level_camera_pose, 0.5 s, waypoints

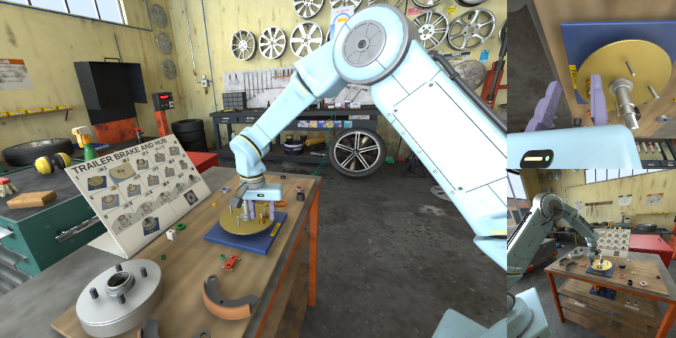R -22 346 555, 0 100 -2, -98 1 22, 43. Base. Camera 451, -3 36 93, 100 8 0
R495586389500600498402501522043 B500500500

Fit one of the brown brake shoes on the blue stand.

R488590368500600498446501584043
